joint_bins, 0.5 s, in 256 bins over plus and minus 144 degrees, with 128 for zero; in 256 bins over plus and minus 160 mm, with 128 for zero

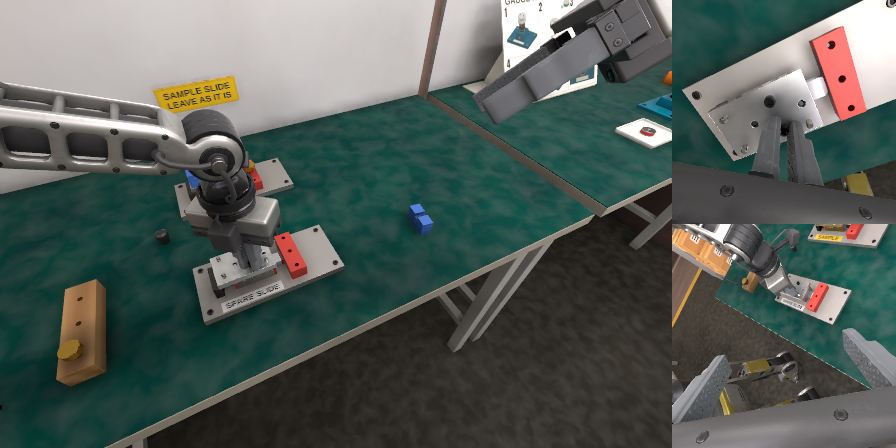R joints 64 60 -31 111 -60 89 -2, 387 -179 1152, 6 74 -67, 84 -40 -36, 110. L joints 99 27 -116 100 -85 67 53, 432 97 884, 0 -1 -100, -29 -96 1, 9. Torso joints 412. Base. Camera 120 -8 1285, 68 -7 -73, -10 -100 0

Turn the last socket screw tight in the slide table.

128 128 128 128 128 128 128 255 127 128 129 128 127 129 72 1 128 128 128 128
